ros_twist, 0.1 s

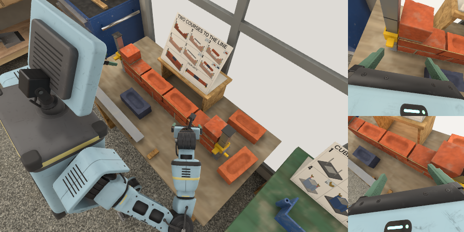R 478 -233 293, 52 49 -70, 68 -73 0, 110. L 481 488 223, 71 0 -71, 0 -100 1, 110. Base. Camera 105 -558 1191, 35 39 -85, 74 -67 0

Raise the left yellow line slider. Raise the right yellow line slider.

right_twist: {linear: {x: 0.000, y: 0.000, z: 0.000}, angular: {x: 0.00, y: 0.00, z: 0.00}}
right_gripper: {position: 0.110}
left_twist: {linear: {x: 0.004, y: 0.000, z: 0.001}, angular: {x: 0.00, y: 0.00, z: 0.00}}
left_gripper: {position: 0.110}
cmd_vel: {linear: {x: 0.056, y: 0.147}, angular: {z: -0.01}}
